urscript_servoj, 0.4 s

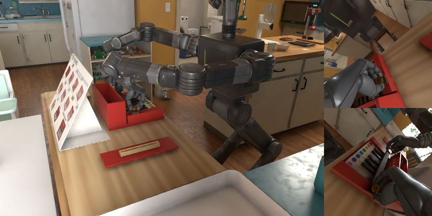R joints 112 60 -112 96 124 -61 -66, 484 -261 954, 14 -9 -99, 2 100 -8, 18, tips 13 30 124, 24 63 125, 6 62 124, -10 40 58, -22 41 53. L joints 93 3 -83 53 116 -106 -122, 484 -22 953, 10 -13 -99, 99 9 9, 17, tips 16 -31 124, 24 -61 125, 5 -63 125, -10 -40 61, -21 -40 55. Torso joints 262. Base. Camera 835 928 1416, -41 -81 -42, -89 45 1
servoj([1.9626, 1.0405, -1.9510, 1.6716, 2.1597, -1.0574, -1.1554]) # right
rq_move(208) # right
set_thumb([0.013, 0.030, 0.124]) # right
set_index([0.024, 0.063, 0.125]) # right
set_middle([0.006, 0.062, 0.124]) # right
set_ring([-0.010, 0.040, 0.058]) # right
set_little([-0.022, 0.041, 0.053]) # right
servoj([1.6169, 0.0515, -1.4520, 0.9336, 2.0309, -1.8478, -2.1268]) # left
rq_move(211) # left
set_thumb([0.016, -0.031, 0.124]) # left
set_index([0.024, -0.061, 0.125]) # left
set_middle([0.005, -0.063, 0.125]) # left
set_ring([-0.010, -0.040, 0.061]) # left
set_little([-0.021, -0.040, 0.055]) # left
set_torso([0.262])
set_base([0.000, 0.000, 0.0000])

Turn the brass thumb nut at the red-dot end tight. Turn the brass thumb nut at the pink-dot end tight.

servoj([1.9667, 1.0396, -1.9519, 1.6808, 2.1573, -1.0613, -1.1515]) # right
rq_move(244) # right
set_thumb([0.014, 0.033, 0.123]) # right
set_index([0.024, 0.061, 0.124]) # right
set_middle([0.007, 0.061, 0.124]) # right
set_ring([-0.011, 0.042, 0.057]) # right
set_little([-0.022, 0.042, 0.051]) # right
servoj([1.6192, 0.0552, -1.4531, 0.9474, 2.0293, -1.8415, -2.1148]) # left
rq_move(245) # left
set_thumb([0.016, -0.035, 0.123]) # left
set_index([0.024, -0.060, 0.124]) # left
set_middle([0.006, -0.061, 0.124]) # left
set_ring([-0.010, -0.041, 0.059]) # left
set_little([-0.021, -0.040, 0.053]) # left
